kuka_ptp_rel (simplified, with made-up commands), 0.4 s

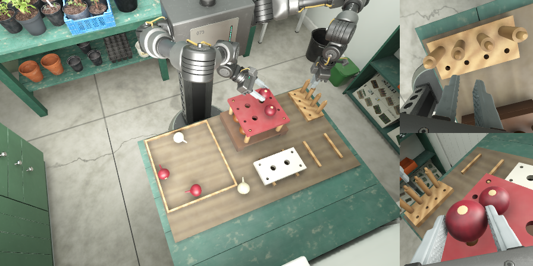R joints 115 -8 -105 133 -57 -52 2, 396 134 230, 53 66 -53, 75 -65 -7, 51. L joints 128 64 -125 128 -81 12 30, 391 422 169, -1 0 -100, 87 -50 -1, 19. Torso joints 779. Base. Camera 910 -359 1068, -45 17 -88, 36 93 0

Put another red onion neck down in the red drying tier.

R: PTP_REL {A1 1.33, A2 -4.78, A3 -2.34, A4 -0.44, A5 -2.58, A6 -3.55, A7 3.84}
R: GRIP(44.6)
L: PTP_REL {A1 -0.05, A2 0.12, A3 -0.05, A4 -0.01, A5 0.03, A6 -0.10, A7 -0.11}
